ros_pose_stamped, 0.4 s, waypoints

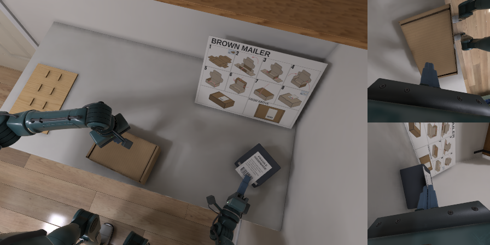R 528 -460 879, 99 -12 -9, 8 -4 100, 0. L 468 7 960, 0 0 -100, -86 50 0, 0. Base. Camera 321 -297 1792, 33 13 -93, 39 -92 0
right_pose: {position: {x: 0.5283, y: -0.4597, z: 0.8786}, orientation: {x: 0.559, y: 0.480, z: 0.454, w: 0.501}}
right_gripper: {position: 0.0004}
left_pose: {position: {x: 0.4681, y: 0.0075, z: 0.9595}, orientation: {x: 0.498, y: -0.867, z: 0.000, w: 0.001}}
left_gripper: {position: 0.0000}
base: {forward: 0.0000, left: 0.0000, turn_left: 0.000}

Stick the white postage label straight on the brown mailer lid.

right_pose: {position: {x: 0.5293, y: -0.4593, z: 0.8821}, orientation: {x: 0.559, y: 0.480, z: 0.455, w: 0.500}}
left_pose: {position: {x: 0.4687, y: 0.0073, z: 0.9593}, orientation: {x: 0.498, y: -0.867, z: 0.000, w: 0.002}}
